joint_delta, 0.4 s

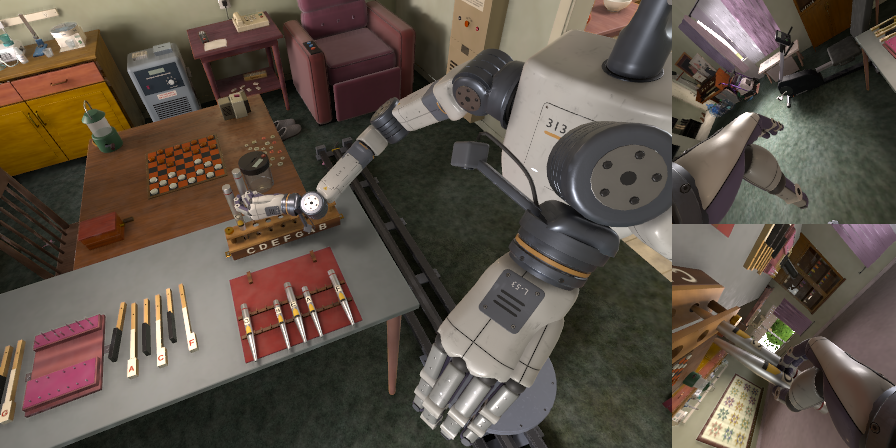R joints -12 51 -8 80 -58 -53 32, 438 -714 1027, 3 -100 1, 100 3 1, 17, tips 14 31 124, 23 63 125, 6 64 125, -10 43 56, -22 42 51. L joints 105 30 -72 97 72 -98 63, 572 87 1417, 0 0 -100, -100 0 0, 96, tips 15 12 123, 21 -106 124, 4 -106 125, -13 -107 122, -28 -104 102. Torso joints 896. Base. Camera 748 147 1816, -40 -55 -74, -74 67 -10

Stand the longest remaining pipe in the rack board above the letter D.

R501501499491494503505485t503523492i498488496m499490496r500499500l501500501 L500499500500500500500500
